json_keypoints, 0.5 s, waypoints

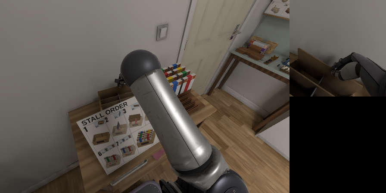R 650 -154 155, 15 39 -91, 98 -17 9, 0, tips 13 33 105, 20 44 106, 5 44 105, -8 36 46. Base. Head -29 49. Camera 120 -39 649, 58 -32 -75, -48 -88 0
{"arm": {"points": [631.7, -200.9, 263.8, 639.9, -152.4, 153.9, 659.5, -155.8, 155.7], "thumb": [12.9, 32.6, 104.7], "index": [20.2, 44.0, 105.7], "middle": [5.3, 44.2, 105.1], "ring": [-8.2, 36.4, 46.5]}, "base": [0.0, 0.0, 0.000], "head": [-0.500, 0.849]}

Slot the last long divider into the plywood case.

{"arm": {"points": [632.2, -201.7, 222.7, 640.3, -153.2, 112.7, 660.4, -156.7, 114.6], "thumb": [14.6, 41.6, 101.6], "index": [18.9, 39.0, 103.9], "middle": [5.4, 40.3, 103.2], "ring": [-8.2, 36.5, 46.4]}, "base": [-0.1, -0.1, 0.000]}
